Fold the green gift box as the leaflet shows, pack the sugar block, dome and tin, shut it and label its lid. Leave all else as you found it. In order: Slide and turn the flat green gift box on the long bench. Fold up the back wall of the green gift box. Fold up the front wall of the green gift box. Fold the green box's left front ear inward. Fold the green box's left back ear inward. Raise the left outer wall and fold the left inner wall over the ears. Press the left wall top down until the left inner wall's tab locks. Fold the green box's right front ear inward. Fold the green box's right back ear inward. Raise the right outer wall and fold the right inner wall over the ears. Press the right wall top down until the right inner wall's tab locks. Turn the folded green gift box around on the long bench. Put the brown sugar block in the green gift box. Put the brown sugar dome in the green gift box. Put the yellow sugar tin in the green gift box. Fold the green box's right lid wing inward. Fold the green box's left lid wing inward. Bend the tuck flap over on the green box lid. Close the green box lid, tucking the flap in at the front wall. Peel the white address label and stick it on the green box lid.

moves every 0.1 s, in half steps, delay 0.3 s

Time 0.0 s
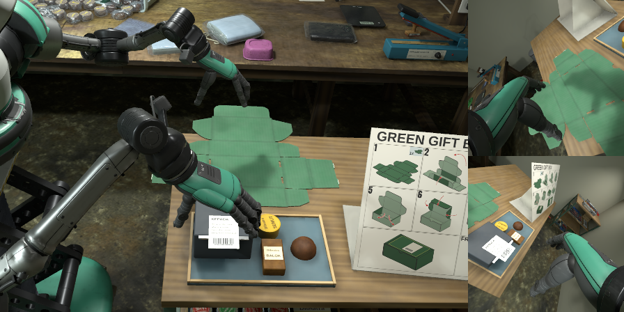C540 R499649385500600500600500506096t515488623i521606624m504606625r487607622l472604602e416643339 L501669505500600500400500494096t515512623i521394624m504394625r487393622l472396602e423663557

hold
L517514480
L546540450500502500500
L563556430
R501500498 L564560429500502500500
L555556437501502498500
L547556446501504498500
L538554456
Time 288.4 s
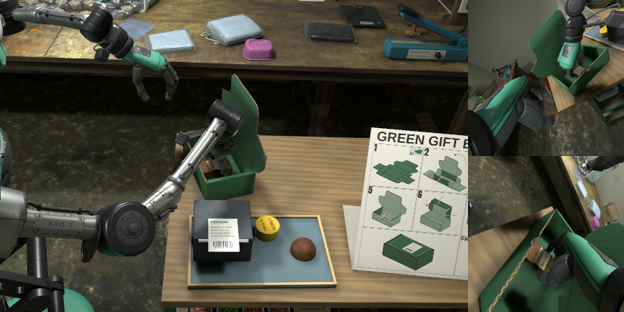C540 R501702480523597494462515591025t515520624i515575625m506545563r490543556l478542551e458665393 L460669508514599501401514494040t515481624i521426625m504426625r488426621l472424609e357639550

Rt500499500i500501500
Rt500499500i500501500
Rt500499500i500502500
Rt500498500i500502500
Rt500495500i500505500m500500502r500499501l500499501
Ri500505500m500499506r500499502l501497503
Ri500505500m500498507r500498506l500499504
Ri500504500m500499507r500499504l500499503
Rm500500505r500497504l501500506
Rm500501504r500499505
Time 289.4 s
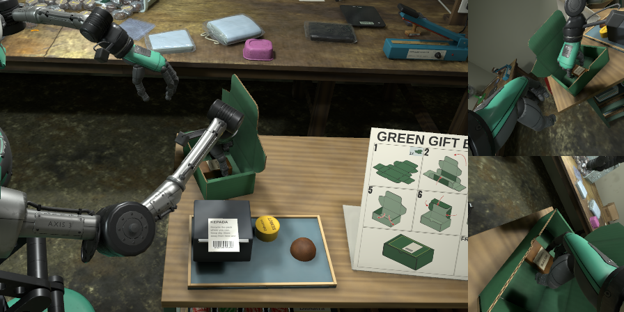C540 R501702480523597494462515591034t515513624i515581625m506544567r490542557l478540552e458665393 L460669508514599501401514494040t515481624i521426625m504426625r488426621l472424609e358639550

R500498500
R497484500m500500501r500501503
R497466500i500500501
R496446499i500497500
R493434496
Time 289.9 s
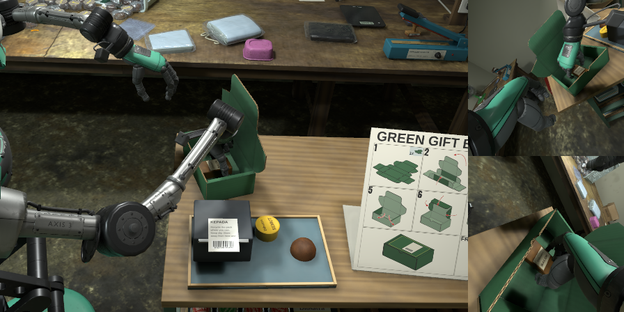C540 R501702480523597494462515591036t515513624i515583625m506544574r490540565l479539559e458665393 L460669508514599501401514494040t515481624i521426625m504426625r488426621l472424609e357639550

R487420494
R486414483500502500500e516470488
R494436437501520498500
R506464386504538498500
R519486363506548500500
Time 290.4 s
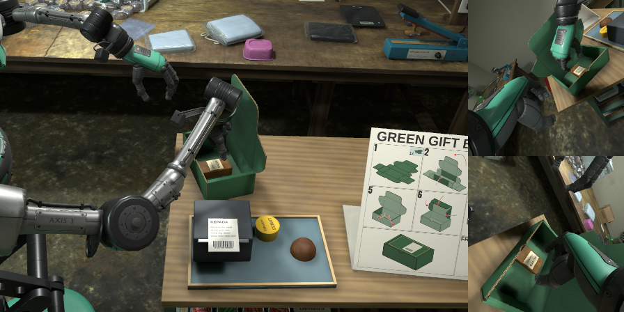C540 R499686479524597494462515591035t515512624i515581625m506544574r490540566l479539559e460661393 L460669508514599501401514494040t515481624i521426625m504426625r488426621l472424609e357639550

R525488365506550500500
R530492377506550500500
R533494386506550500500
R535496393507550498500
R538498401505550497500
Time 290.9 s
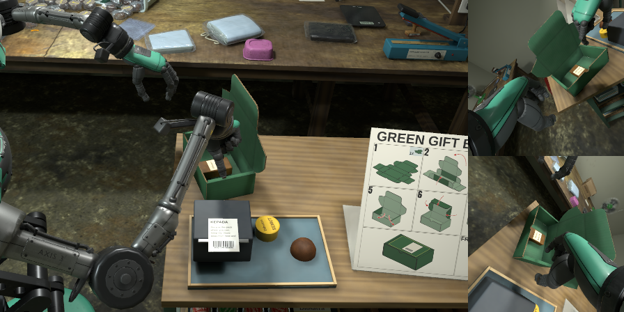C540 R502677451523597490497511599035t515512624i515581625m506544574r490540566l479539559e461665370 L461669508514599501401514494040t515481624i521426625m504426625r488426621l472424609e357639550

R552500413504550498500
R571502427503550497500
R600506443502550494500
R620508456502548494500
R640510470505548494500
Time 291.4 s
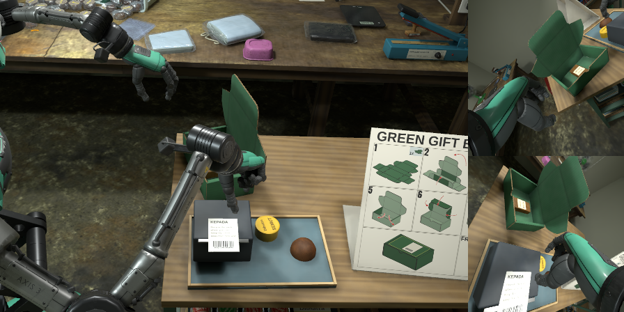C540 R513677425519597486541505591035t515512624i515581625m506544574r490540566l479539559e455668349 L460668508514599501401514494040t515481624i521426625m504426625r488426621l472424609e357639550

R639510480504546493500
R590508491501530496500
R535502499
hold
hold
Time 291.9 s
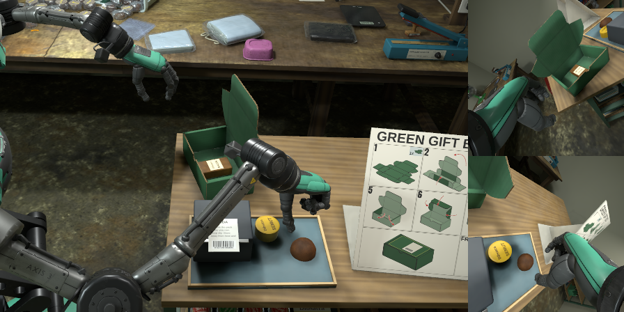C540 R545679415516597481575501566035t515512624i515581625m506544574r490540566l479539559e460664356 L461669508514599501401514494040t515481624i521426625m504426625r488426621l472424609e357639550

hold
hold
hold
R502500501
hold
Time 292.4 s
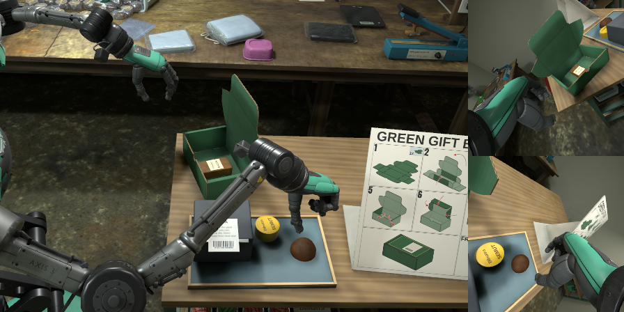C540 R547680416516597481576500565035t515512624i515581625m506544574r490540566l479539559e461662359 L460668508514599501401514494040t515481624i521426625m504426625r488426621l472424609e357639550

hold
hold
R500528503498488499500t500494500i500506500
R500556503498476499500i500507500
R502568501500476500500i500505500
R503558500501482498500
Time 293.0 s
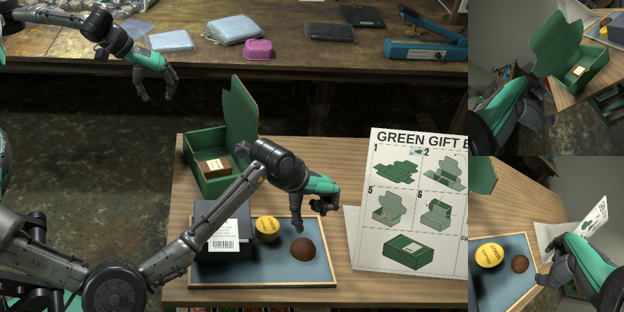C540 R547680416517597481576500565035t515512624i515581625m506544574r490540566l479539559e461662359 L460669508514599501401514494040t515481624i521426625m504426625r488426621l472424609e357639550

R500550500501490498500
R499542502500496500500
R500536500
R500532500
R500526500
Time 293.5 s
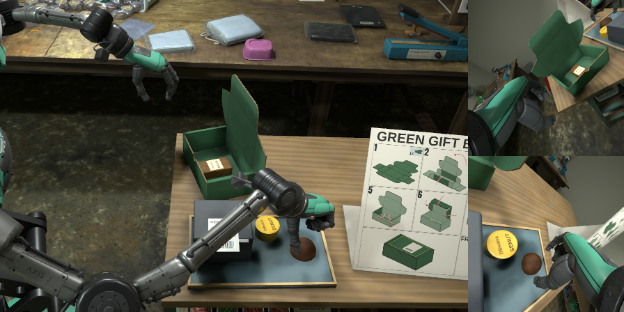C540 R547695416520597483564500577044t515507624i515587625m506544574r490540566l479539559e458667357 L461669508514599501401514494040t515481624i521426625m504426625r488426621l472424609e357639550

R499520502
R500512500
R500504500
hold
Rt501500500
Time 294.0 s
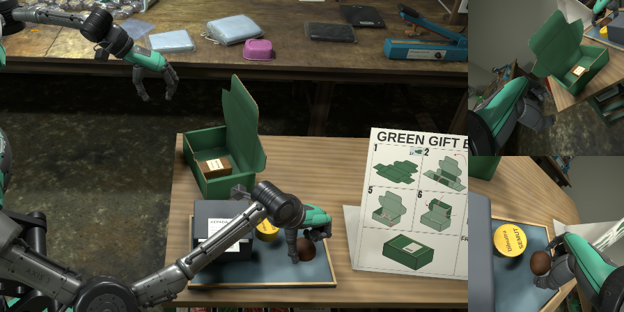C540 R547702417520597483564500577044t514506624i515587625m506544574r490540566l479539559e457670357 L460669508514599501401514494040t515481624i521426625m504426625r488426621l472424609e357639550

Rt501504500i500497500
Rt501509500i500491500
Rt501503500i500495500
Rt501507500i500496500r500500499
Rt502512499i501491499m500500497r500500497l500500498
Rt502517499i501487499
Rt502516499i501488499m500500497r500500497l501500497
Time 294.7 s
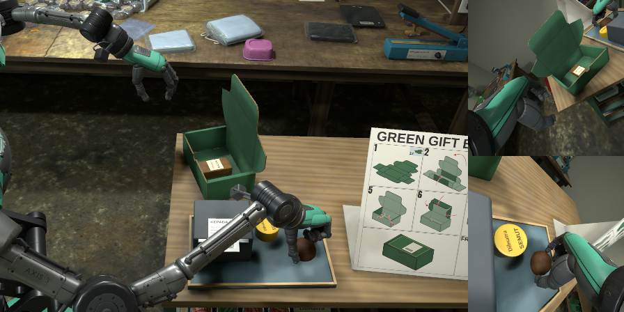C540 R547702416520597483564500577038t514509624i515580625m506544574r490540566l479539559e457670358 L460668508514599501401514494040t515481624i521426625m504426625r488426621l472424609e357639550

Rt502517498i501487498m500500497r500500497
Rt502517498i501486498m500500497r500500497l501500498
Rm500500497r500500497l500500498
Rm500500497r500500497l500500498
hold
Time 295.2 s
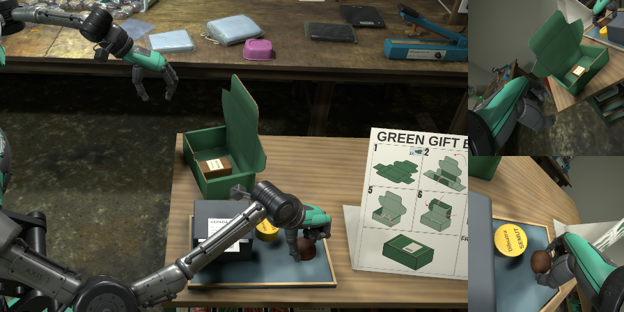C540 R547702416520597483564500577032t514514624i515577625m506544570r490540562l479540556e457670358 L460668508514599501401514494040t515481624i521426625m504426625r488426621l472424609e357639550

Rm500500497r500501498l500501498
hold
R500500500
R500488500m500501498r499501499l500501499
R501472498
R501448498
R498430499r500501499l500501499
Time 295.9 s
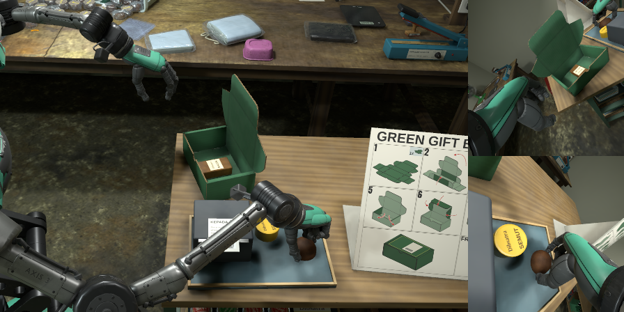C540 R547702417520597483564500577031t514514624i515577625m506544564r491541558l479541552e457670358 L460668508514599501401514494040t515481624i521426625m504426625r488426621l472424609e357639550

R497410500
R487404499
R435426505503500500500e493492465
R379460511503502500500e470522437
R354484522501504498500
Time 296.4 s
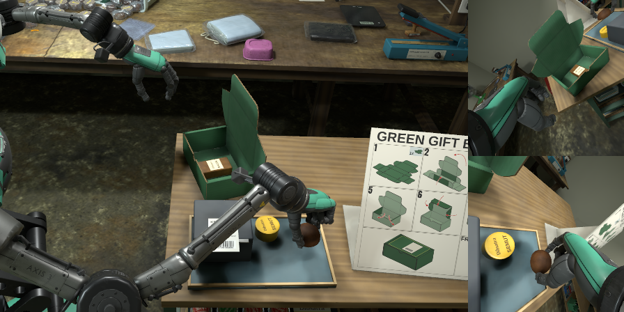C540 R547689416520597483564500577032t514515624i515577625m506545563r490542556l478542551e459665358 L460668508514599501401514494040t515481624i521426625m504426625r488426621l472424609e357639550

R365490534501504498500
R390494550503504500500t500516498r500501500
R414498566503504500500
R438502581503504500500
R456504594503504500500
